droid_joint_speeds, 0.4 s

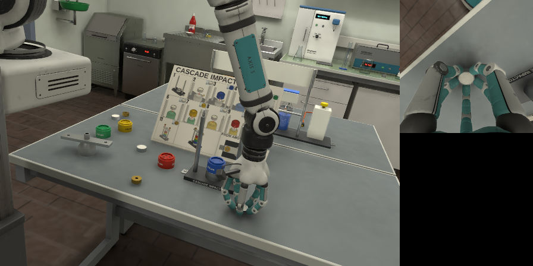R joints 53 61 93 0 26 -61, 387 -430 19, 0 0 -100, 99 13 0, 31, tips 0 -24 147, 22 -7 146, 13 19 146, -14 18 146, -22 -7 146. Torso joints 812. Base. Camera -356 -601 522, 85 37 -38, 45 -88 14

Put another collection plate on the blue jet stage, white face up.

[0.00, -0.09, 0.07, 0.00, 0.03, 0.00, 0.91, 0.000, 0.004, -0.002, -0.008, 0.004, -0.003, -0.005, -0.007, -0.004, 0.003, -0.007, -0.004, 0.009, 0.003, -0.003, 0.000, 0.000, 0.000, 0.000]
